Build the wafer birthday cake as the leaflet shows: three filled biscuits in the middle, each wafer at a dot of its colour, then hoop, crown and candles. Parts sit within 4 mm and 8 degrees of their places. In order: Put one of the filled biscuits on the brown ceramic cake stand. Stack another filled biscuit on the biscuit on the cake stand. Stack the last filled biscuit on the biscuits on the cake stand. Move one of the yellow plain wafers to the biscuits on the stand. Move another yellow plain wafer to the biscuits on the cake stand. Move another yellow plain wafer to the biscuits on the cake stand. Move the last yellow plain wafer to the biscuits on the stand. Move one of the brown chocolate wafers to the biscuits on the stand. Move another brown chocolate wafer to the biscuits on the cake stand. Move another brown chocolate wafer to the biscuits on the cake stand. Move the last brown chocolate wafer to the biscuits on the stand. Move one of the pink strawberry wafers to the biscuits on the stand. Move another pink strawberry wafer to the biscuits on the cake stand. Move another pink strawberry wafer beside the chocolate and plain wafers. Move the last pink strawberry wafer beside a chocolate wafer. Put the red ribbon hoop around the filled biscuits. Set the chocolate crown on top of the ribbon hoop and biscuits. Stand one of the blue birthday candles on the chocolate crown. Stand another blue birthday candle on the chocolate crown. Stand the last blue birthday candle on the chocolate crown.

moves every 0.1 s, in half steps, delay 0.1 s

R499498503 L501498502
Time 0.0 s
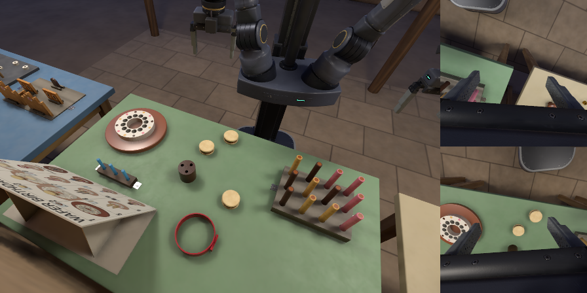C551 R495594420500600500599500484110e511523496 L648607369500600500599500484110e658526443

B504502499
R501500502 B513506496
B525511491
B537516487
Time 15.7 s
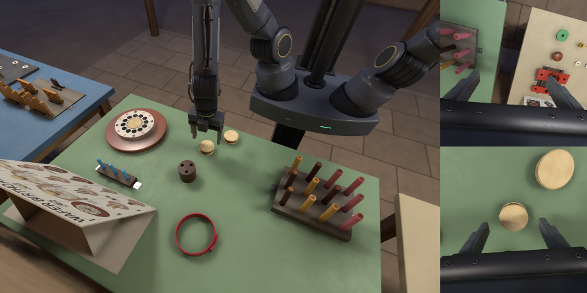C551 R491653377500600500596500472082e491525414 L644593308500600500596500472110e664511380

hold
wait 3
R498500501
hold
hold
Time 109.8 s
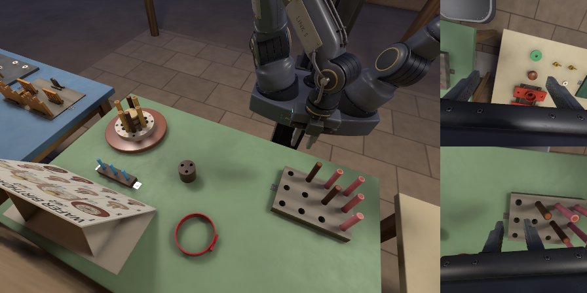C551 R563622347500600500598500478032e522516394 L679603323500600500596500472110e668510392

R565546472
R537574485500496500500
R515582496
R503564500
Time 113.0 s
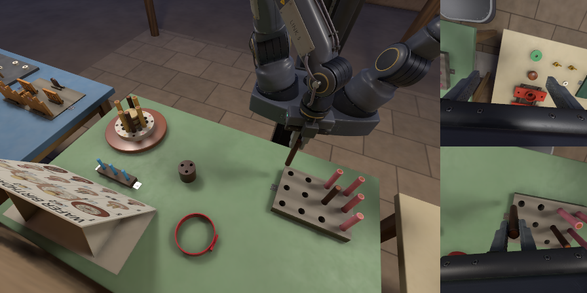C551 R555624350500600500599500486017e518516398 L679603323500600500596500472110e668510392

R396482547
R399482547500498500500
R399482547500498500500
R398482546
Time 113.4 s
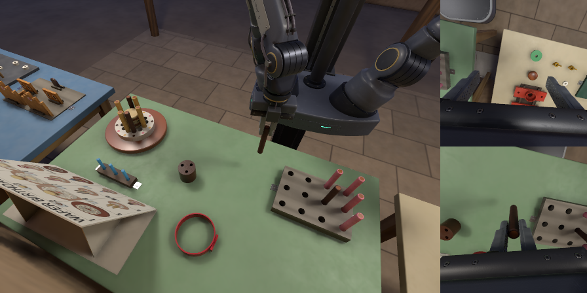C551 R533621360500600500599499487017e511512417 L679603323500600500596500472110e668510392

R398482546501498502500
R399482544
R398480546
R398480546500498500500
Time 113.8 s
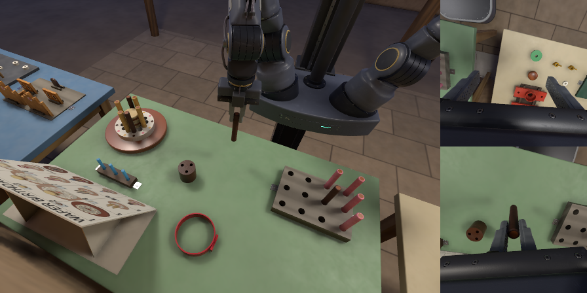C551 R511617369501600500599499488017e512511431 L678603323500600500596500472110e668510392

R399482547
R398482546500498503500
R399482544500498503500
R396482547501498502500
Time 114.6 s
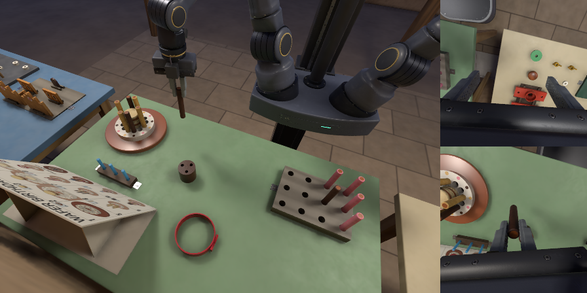C551 R467609387500600500600500491017e513510437 L678603323500600500596500472110e668510392

R398482546
R400484546
R403492543
R420514535500498503500
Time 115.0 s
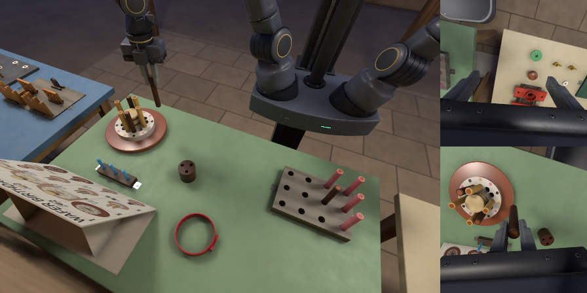C551 R445606396501600500600499492017e506513432 L678603323500600500596500472110e668510392

R439548524
R463576512
R480596504500500500500
R490590500
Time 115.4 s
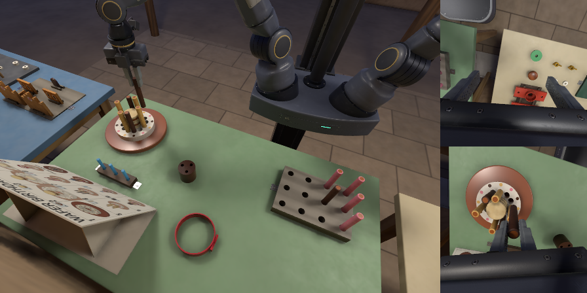C551 R431615401500600500600500494017e496519426 L678603323500600500596500472110e668510392

R494572499
R498540501
R501516502
hold
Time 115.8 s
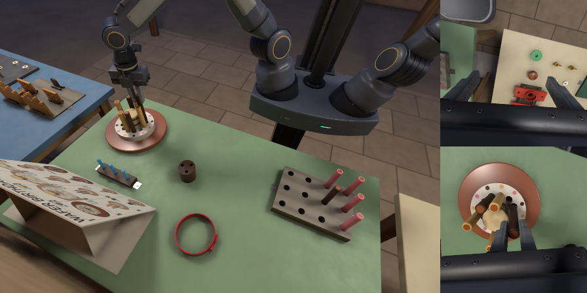C551 R429630401501600500600499493017e489525422 L678603323500600500596500472110e668510392

hold
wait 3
R504496502
hold
R503498500
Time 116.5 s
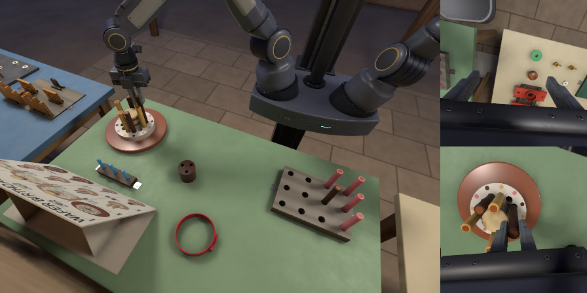C551 R429631401500600500600500493017e489525422 L678603323500600500596500472110e668510392

hold
hold
R501504502
R501508502
R501510502
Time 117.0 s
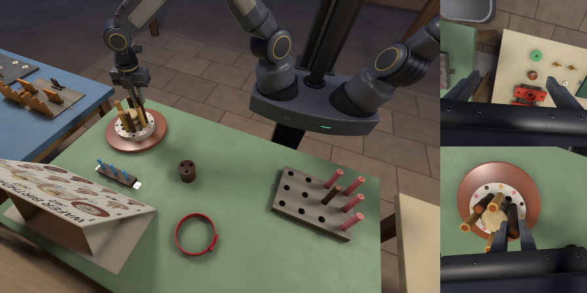C551 R430631401500600500600500493017e489525422 L678603323500600500596500472110e668510392

R501512502
R501518502
R501522502
R501522502
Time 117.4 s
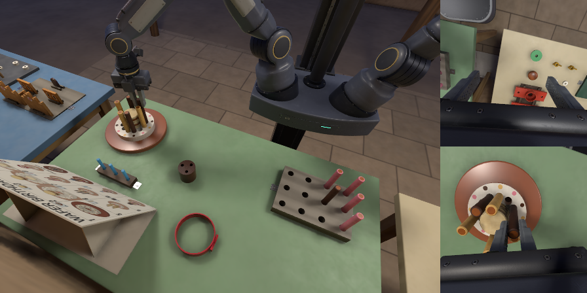C551 R430634401500600500600500493017e487527421 L678603323500600500596500472110e668510392

R501518502
R503512503
hold
hold
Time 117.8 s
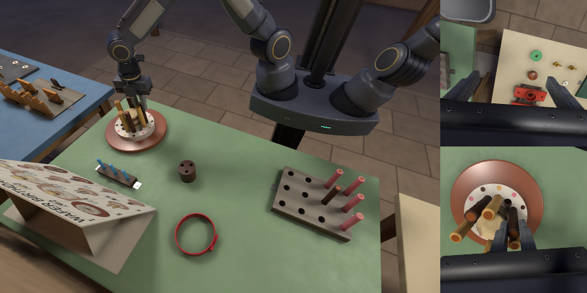C551 R430638401500600500600500493017e486528420 L678603323500600500596500472110e668510392

R501500502500500500515
hold
hold
hold
hold
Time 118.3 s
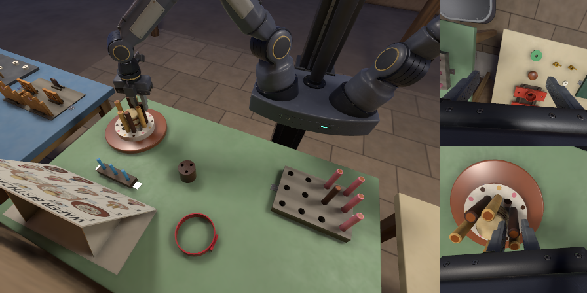C551 R430639401500600500600500493031e486528420 L678603323500600500596500472110e668510392

hold
R501494502
R501478502
R501458502
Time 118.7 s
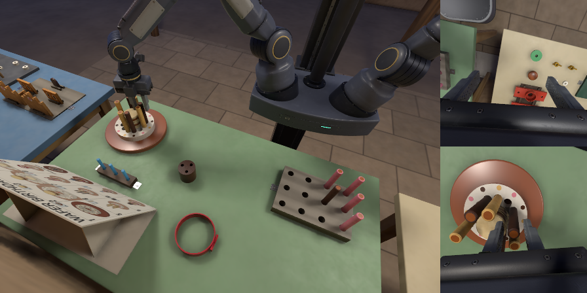C551 R430638401500600500600500493032e486528420 L678603323500600500596500472110e668510392

R510436500
R521426493
R545442479500498500500
R570470466
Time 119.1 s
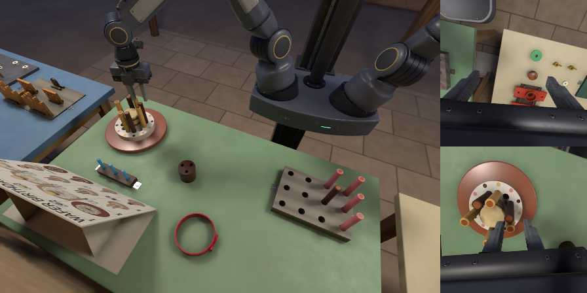C551 R432625400500600500600500493032e492523423 L678603323500600500596500472110e668510392

R587490454500496500500
R593498452500496500500
R596500452500496500500
R597500451500496500500
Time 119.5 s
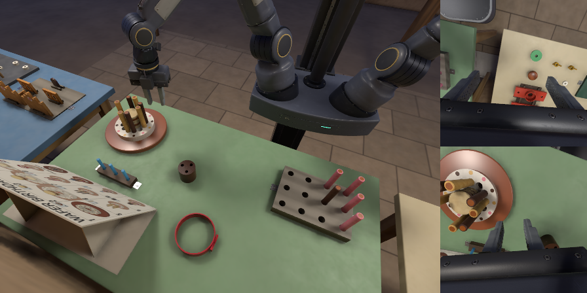C551 R451623390500600500600500496032e500516425 L678603323500600500596500472110e668510392

R597502451499494498500
R600502451499494498500
R596502452500494500500
R597502451500494500500
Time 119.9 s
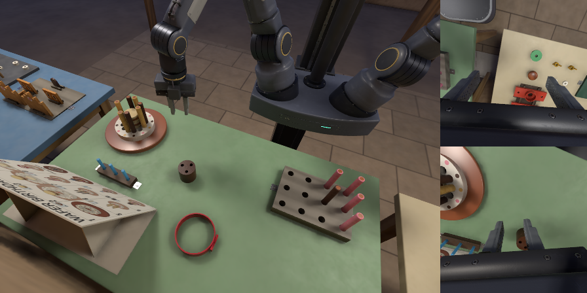C551 R472624379499600500600501500032e506513427 L678603323500600500596500472110e668510392

R599502450
R597500451499496498500
R596500452500494497500
R597502451500494497500
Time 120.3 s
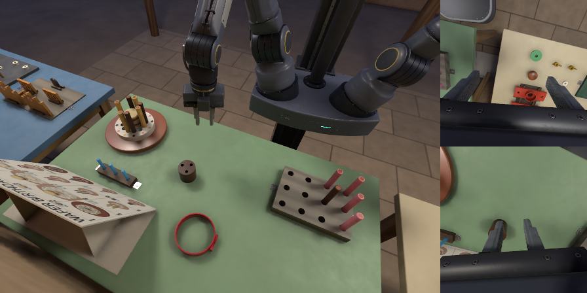C551 R492624369499600500600501504032e509512425 L678603323500600500596500472110e668510392

R597502451500494500500
R597502451500494500500
R596502452499494498500
R597502451499496498500e508510450
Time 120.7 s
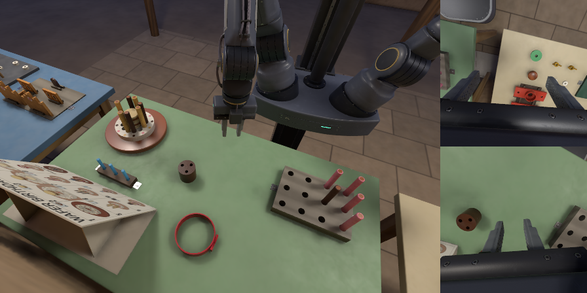C551 R513625358500600500600500508032e510513417 L678603323500600500596500472110e668510392

R596500452499496498500e512510446
R597502451499494498500
R597502451499494498500
R594502451500494500500
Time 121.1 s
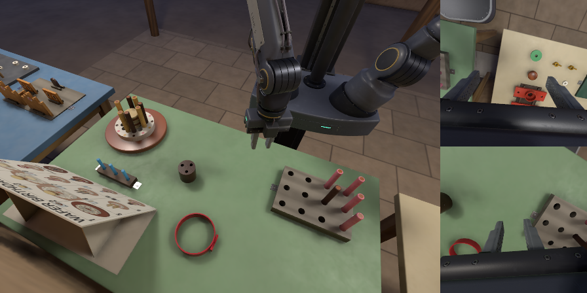C551 R534625347500600500599500512032e514514405 L678603323500600500596500472110e668510392

R593500452
R596500452499496498500
R596502452499494498500
R596502452499494498500
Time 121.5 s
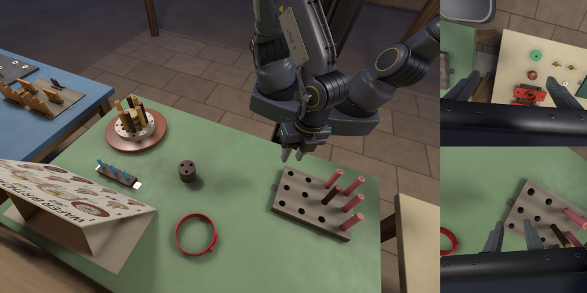C551 R555626337500600500599500515032e522518392 L679603323500600500596500472110e668510392

R593502452500494500500
R593502452
R588506456499498498500
R576516463499498498500
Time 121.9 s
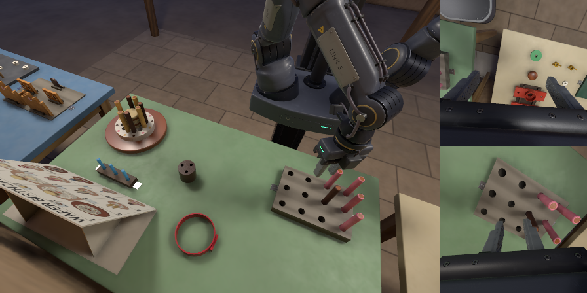C551 R576627326500600501598500519032e535523379 L679603322500600500596500472110e668510392

R551542476
R528566487
R509566495
R500550500
